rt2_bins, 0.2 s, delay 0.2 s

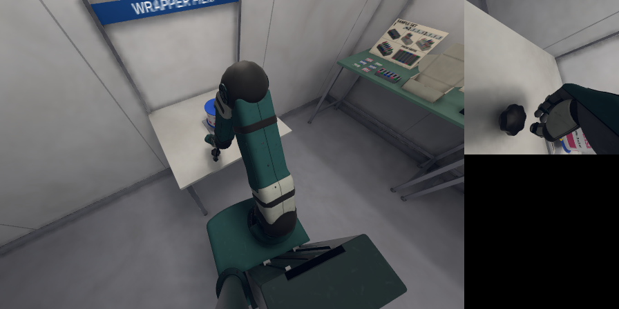R 545 51 69, 24 -32 -92, 83 56 2, 12, tips 15 34 124, 21 60 125, 4 61 125. Base. Camera 6 149 782, 52 -19 -83, -34 -94 0

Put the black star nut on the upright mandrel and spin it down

0 128 128 131 136 132 119 223 128 128 128 128 128 128 128 128 128 128 128 128
